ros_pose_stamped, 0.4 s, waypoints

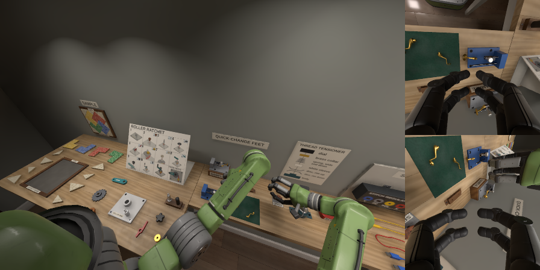R 566 -155 143, 44 76 -48, 3 52 85, 16, tips 18 -16 131, 18 16 131, -18 16 131, -18 -16 131. L 530 31 118, 18 30 -94, -3 95 30, 10, tips 18 13 147, 18 -13 146, -18 -13 147, -18 13 147. Base. Camera 117 25 710, 77 26 -59, 32 -95 0
right_pose: {position: {x: 0.5662, y: -0.1554, z: 0.1428}, orientation: {x: 0.121, y: 0.851, z: 0.475, w: 0.189}}
right_gripper: {position: 0.0155}
right_thumb: {thumb_x: 0.0185, thumb_y: -0.0157, thumb_z: 0.1306}
right_index: {index_x: 0.0184, index_y: 0.0159, index_z: 0.1305}
right_middle: {middle_x: -0.0184, middle_y: 0.0163, middle_z: 0.1310}
right_ring: {ring_x: -0.0184, ring_y: -0.0163, ring_z: 0.1310}
left_pose: {position: {x: 0.5300, y: 0.0313, z: 0.1185}, orientation: {x: -0.001, y: 0.984, z: 0.154, w: 0.090}}
left_gripper: {position: 0.0099}
left_thumb: {thumb_x: 0.0184, thumb_y: 0.0132, thumb_z: 0.1466}
left_index: {index_x: 0.0184, index_y: -0.0126, index_z: 0.1462}
left_middle: {middle_x: -0.0184, middle_y: -0.0131, middle_z: 0.1467}
left_ring: {ring_x: -0.0184, ring_y: 0.0130, ring_z: 0.1468}
base: {forward: 0.0000, left: 0.0000, turn_left: 0.000}

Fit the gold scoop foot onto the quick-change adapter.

right_pose: {position: {x: 0.5663, y: -0.1543, z: 0.1434}, orientation: {x: 0.122, y: 0.851, z: 0.474, w: 0.189}}
right_thumb: {thumb_x: 0.0185, thumb_y: -0.0153, thumb_z: 0.1307}
right_middle: {middle_x: -0.0184, middle_y: 0.0162, middle_z: 0.1310}
right_ring: {ring_x: -0.0184, ring_y: -0.0164, ring_z: 0.1302}
left_pose: {position: {x: 0.5313, y: 0.0207, z: 0.0709}, orientation: {x: -0.009, y: 0.982, z: 0.168, w: 0.084}}
left_gripper: {position: 0.0095}
left_index: {index_x: 0.0184, index_y: -0.0127, index_z: 0.1462}
left_middle: {middle_x: -0.0184, middle_y: -0.0132, middle_z: 0.1467}
left_ring: {ring_x: -0.0184, ring_y: 0.0131, ring_z: 0.1468}
